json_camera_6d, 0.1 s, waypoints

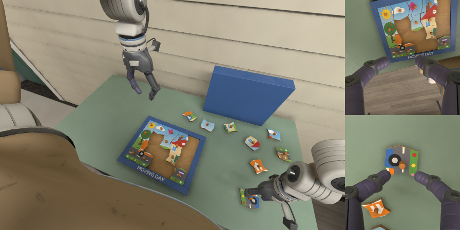R 301 289 479, 0 62 79, -99 -13 10, 33, tips 0 -25 146, 0 25 146. L -90 -71 441, 1 62 78, 83 43 -35, 35, tips 0 26 146, 0 -26 146. Base. Head 31 52. Camera 628, 0 -62 -78
{"right": {"position": [0.301, 0.289, 0.479], "rotation": [-0.160, 0.776, -0.610, -0.987, -0.127, 0.097], "gripper": 0.033, "thumb": [0.000, -0.025, 0.146], "index": [0.000, 0.025, 0.146]}, "left": {"position": [-0.090, -0.071, 0.441], "rotation": [0.557, -0.650, 0.516, 0.830, 0.432, -0.352], "gripper": 0.035, "thumb": [0.000, 0.026, 0.146], "index": [0.000, -0.026, 0.146]}, "base": [0.000, 0.000, 0.000], "head": [0.549, 0.899]}

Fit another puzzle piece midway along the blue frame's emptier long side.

{"right": {"position": [0.303, 0.310, 0.509], "rotation": [-0.166, 0.775, -0.610, -0.986, -0.132, 0.101], "gripper": 0.021, "thumb": [0.000, -0.018, 0.146], "index": [0.000, 0.018, 0.146]}, "left": {"position": [-0.091, -0.071, 0.441], "rotation": [0.557, -0.650, 0.517, 0.831, 0.433, -0.351], "gripper": 0.036, "thumb": [0.000, 0.027, 0.146], "index": [0.000, -0.026, 0.146]}, "base": [0.000, 0.000, 0.000], "head": [0.537, 0.899]}
